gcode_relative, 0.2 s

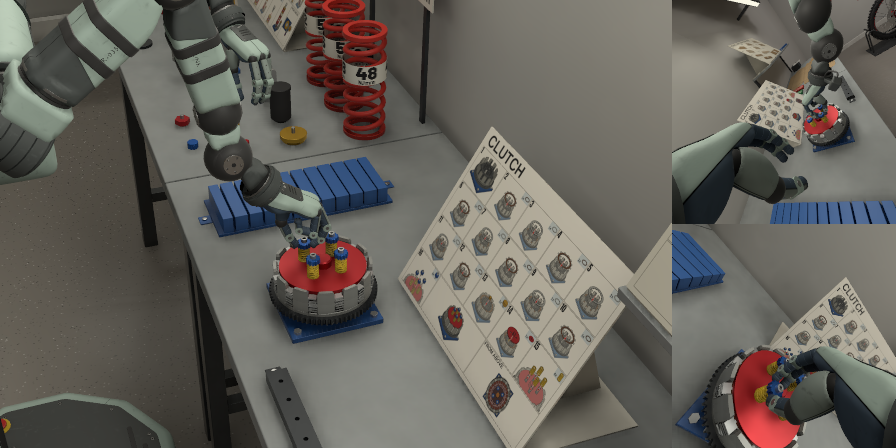R 470 -216 119, 5 -1 -100, 99 -16 5, 15, tips 11 27 103, 20 53 105, 6 54 105, -8 34 49. L 458 31 253, -5 -26 -97, -51 84 -20, 29, tips 13 -18 105, 20 -60 105, 5 -60 106, -8 -34 55. Base. Camera 95 -1469 1054, 27 78 -57, 94 -33 -1

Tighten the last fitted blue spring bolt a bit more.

T1 G91 G1 X0.3 Y-0.4 Z0.1 A0.0 B0.0 C-4.5 S0.0
T1 M100 (thumb) 1.2 1.0 -0.5
T1 M100 (ring) 0.0 0.5 -0.9
T2 G91 G1 X0.0 Y0.0 Z0.0 A0.0 B0.0 C0.0 S29.0
